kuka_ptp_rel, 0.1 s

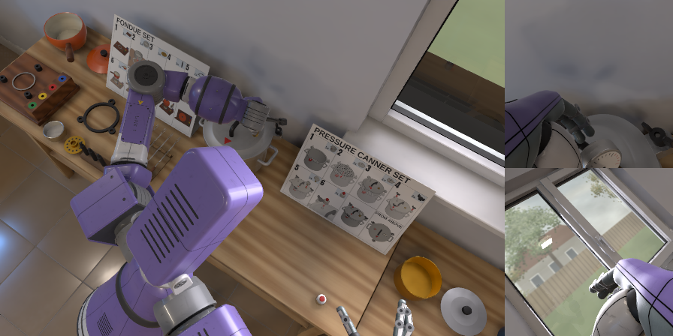R joints 30 34 57 139 -92 74 -111, 358 -301 512, 51 86 -7, 84 -47 27, 96, tips 15 -12 123, 21 106 124, 4 106 125, -13 107 122. L joints 128 57 -113 109 62 -93 111, 508 323 246, 0 0 -100, -51 -86 0, 57, tips 13 -10 125, 23 -82 125, 7 -82 125, -10 -40 66. Torso joints 475. Base. Camera 73 -234 1335, 28 35 -90, 84 -55 5

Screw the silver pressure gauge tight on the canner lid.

L: PTP_REL {A1 -0.03, A2 -0.13, A3 0.08, A4 0.00, A5 0.06, A6 -0.10, A7 0.10}
L: GRIP(56.4)
L: SET_thumb({thumb_x 1.5, thumb_y -0.2, thumb_z -0.1})
